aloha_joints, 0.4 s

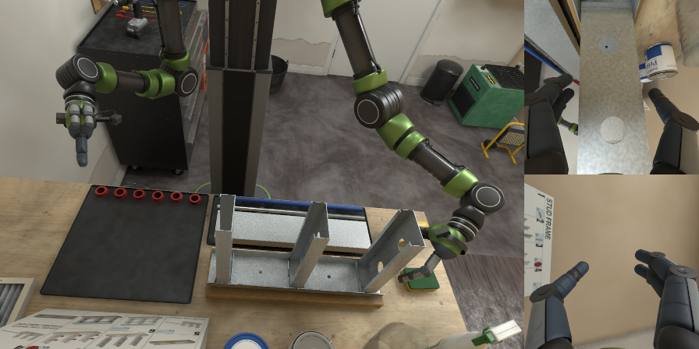R joints 37 -10 133 47 -73 -60, 526 -314 1332, 88 39 27, -35 17 92, 65, tips 0 -42 146, 12 41 147, -12 41 147. L joints 36 40 47 66 -80 147, 652 405 1107, 2 -76 -64, 99 -7 12, 108, tips 0 63 146, 12 -62 147, -12 -62 147. Torso joints 818. Base. Camera 984 -19 1801, -64 10 -76, 4 99 10
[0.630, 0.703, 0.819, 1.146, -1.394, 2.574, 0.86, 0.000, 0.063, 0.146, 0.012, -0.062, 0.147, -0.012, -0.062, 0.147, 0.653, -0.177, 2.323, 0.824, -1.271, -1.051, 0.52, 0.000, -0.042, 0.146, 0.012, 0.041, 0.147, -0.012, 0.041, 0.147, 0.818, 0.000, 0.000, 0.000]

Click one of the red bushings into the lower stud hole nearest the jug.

[0.715, 0.618, 1.102, 1.140, -1.563, 2.269, 0.58, 0.000, 0.044, 0.146, 0.012, -0.043, 0.147, -0.012, -0.045, 0.147, 0.654, -0.178, 2.323, 0.825, -1.271, -1.052, 0.52, 0.000, -0.042, 0.146, 0.012, 0.041, 0.147, -0.012, 0.041, 0.147, 0.818, 0.000, 0.000, 0.000]
